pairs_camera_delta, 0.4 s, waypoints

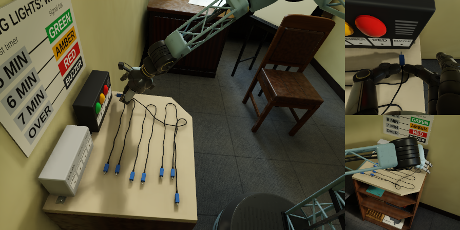R -217 -88 872, -65 44 62, 10 -76 64, 5, tips 0 -16 157, 30 94 177, 0 13 161, -30 95 176. Camera 628, 11 -69 -71

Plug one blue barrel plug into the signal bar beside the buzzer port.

position x=-15 y=-2 z=-3 rotation rx=+0.2 ry=+1.3 rz=+2.2 grip=-5 thumb thumb_x=+0 thumb_y=+5 thumb_z=-3 index index_x=+0 index_y=+0 index_z=+0 middle middle_x=+0 middle_y=-8 middle_z=-4 ring ring_x=+0 ring_y=+0 ring_z=+0
